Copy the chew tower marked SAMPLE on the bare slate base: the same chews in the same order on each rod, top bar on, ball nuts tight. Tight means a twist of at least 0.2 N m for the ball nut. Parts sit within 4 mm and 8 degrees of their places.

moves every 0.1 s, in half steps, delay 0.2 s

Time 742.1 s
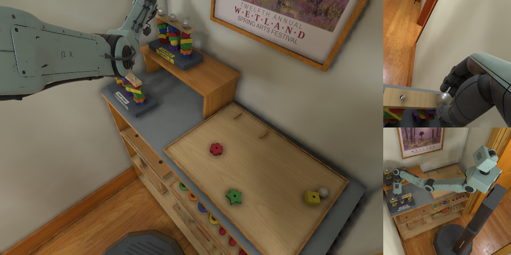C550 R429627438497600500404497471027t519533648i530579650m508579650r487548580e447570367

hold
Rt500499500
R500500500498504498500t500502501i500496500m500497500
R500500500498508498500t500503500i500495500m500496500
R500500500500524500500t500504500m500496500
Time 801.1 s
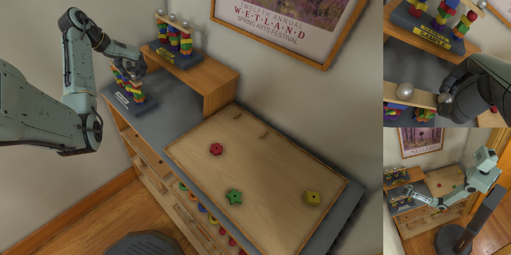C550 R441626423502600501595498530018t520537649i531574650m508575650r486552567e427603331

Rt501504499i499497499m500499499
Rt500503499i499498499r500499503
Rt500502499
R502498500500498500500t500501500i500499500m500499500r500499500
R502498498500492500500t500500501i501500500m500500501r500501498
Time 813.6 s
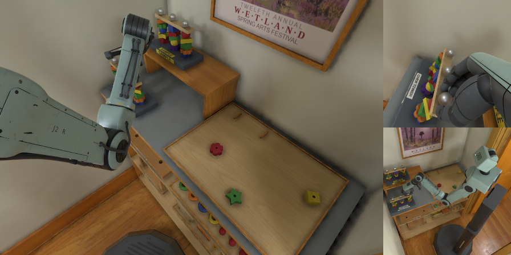C550 R442626423500600502445498583028t519533648i531580650m508580650r486549579e445607322

R502500500498422502500
R500498500498438502500
R500498500498460502500
hold
hold
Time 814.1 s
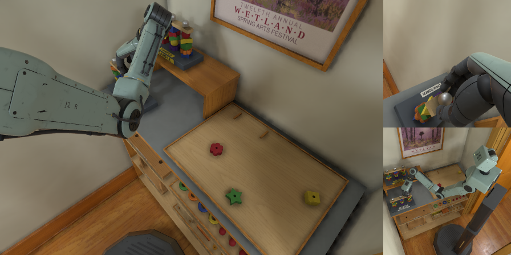C550 R442626423498600501404498529028t519533648i531580650m508580650r486549579e452598339

hold
R500500500500504500500i500499500
R500500500500508500500t500503500i500495500m500496500
R500500500500524500500t500504500i500494500m500495500
R500500500500544500500m500495500
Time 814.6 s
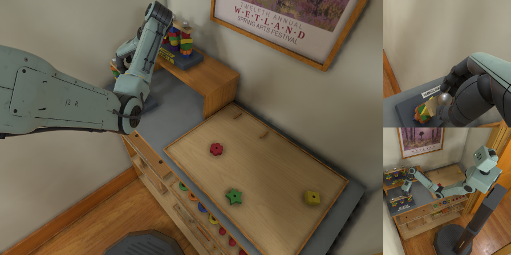C550 R442626423497600500404497529027t519533648i531578650m508579650r486549579e452596340

R500500498500566500500t500503501
R498500496502580498500t501504499i499496499m500498499
R498500498502582498500t502511497i498493498m500494498r500500497
R498500500502580500500t502513496i498492498m500493497
R500500500500580500500t501510497i499494498r500500496
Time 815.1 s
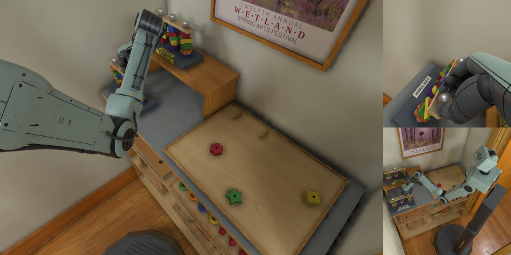C550 R441626423498600501439498579019t519537648i531574650m508576650r486549579e447606325

R500498500500576498500t501510497i499493498m500493497r500500497
R500498500500574498500t501509498r500500497
R500498498502574498500m500494498r500500497
R500498498502574498500i499494498r500501497
R500498500500572498500t500508498r500501497
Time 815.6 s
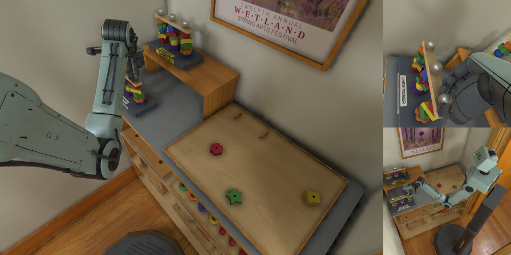C550 R441627423500600502508498600018t520537648i531573650m508575650r487549573e438610315

R500498500498574498500t500507498i499495498r500501497
R500498500498576500500t500506498i499495499m499495498r500501497
R500500498500578500500
R500498498500580498500r500501498
R500498498498582498500t500508498r500501499
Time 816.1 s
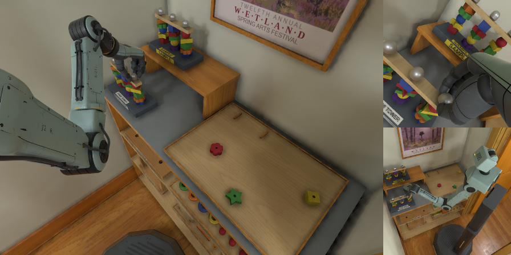C550 R441627423501600502573498569018t520537648i531573650m508575650r486551568e431608321

R500498498498574498500
R500498498498558500500
R500498498498534500500
hold
hold
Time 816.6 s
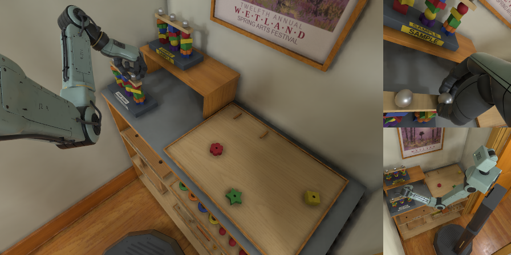C550 R441627423502600501598497518018t520537648i531573650m507575650r486552567e426602333

hold
R500498498500496500500t500504499i499497499m500498499
R500496496500490500500t500501500i500499500m500499500
R500496496500474500500t500499500i500501500m500501500
R502498498500454502500
R502498498500434502500t500499500i500501500m500501500
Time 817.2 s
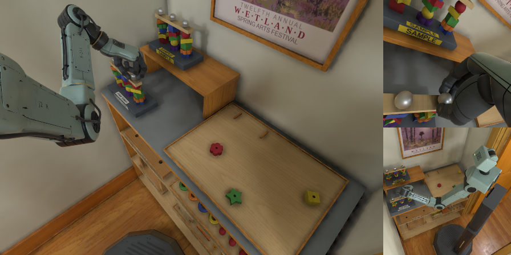C550 R441626423503600500598497521020t520536648i531574651m507575650r486552567e426602333

R500498498502420500500t500499500m500502500
R500500498502416500500t500497500i500502500m500503500
R500500498502420500500i499502499
R500500500502422502500t500499500
R500500500502422502500t500501500
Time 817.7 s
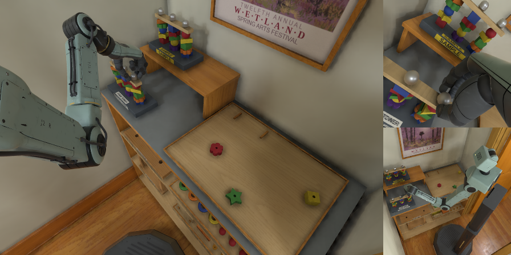C550 R441626423502600501564498577025t520533648i532577651m507578650r486552567e433609319

R502498500502424500500t500502500r500500501
R502498500502426502500t500501500i500502500m500501500r500498506
R502498500502426502500
R502498500502426502500t499499500r500499506
R502500502502424502500m501500500r500499505
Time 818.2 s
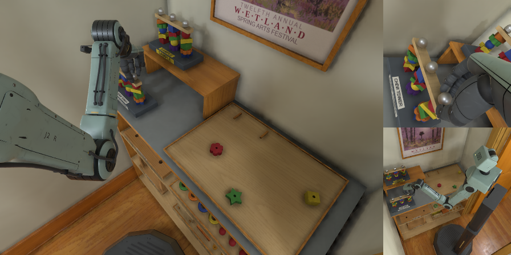C550 R441626422501600502504498600026t520534648i531579650m507579650r486551569e439610316

R502498502500420502500r500499505
R502498502500418502500r500499504
R502498502502416502500
R502498502500416502500
R500496502500426502500r500500501
